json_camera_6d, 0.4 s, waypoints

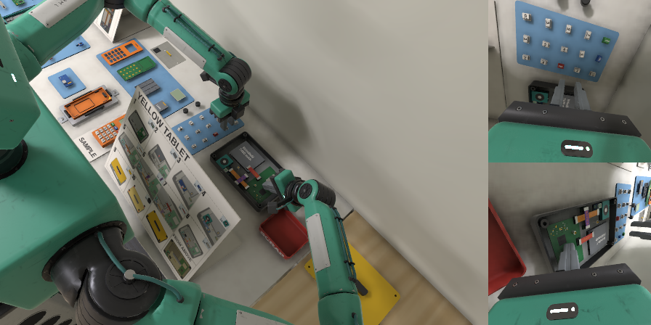R 70 69 1037, -52 -8 85, -43 -84 -33, 0. L -51 -119 1073, -12 48 87, 74 -54 40, 20. Base. Camera 948, 11 -48 -87
{"right": {"position": [0.070, 0.069, 1.037], "rotation": [-0.742, 0.536, -0.403, -0.426, -0.841, -0.334], "gripper": 0.000}, "left": {"position": [-0.051, -0.119, 1.073], "rotation": [-0.663, -0.690, 0.291, 0.739, -0.540, 0.403], "gripper": 0.020}, "base": [0.000, 0.000, 0.000]}

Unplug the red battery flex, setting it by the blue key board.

{"right": {"position": [0.070, 0.071, 1.039], "rotation": [-0.742, 0.534, -0.406, -0.428, -0.843, -0.325], "gripper": 0.000}, "left": {"position": [0.002, -0.044, 1.038], "rotation": [-0.664, -0.687, 0.294, 0.738, -0.540, 0.404], "gripper": 0.020}, "base": [0.000, 0.000, 0.000]}
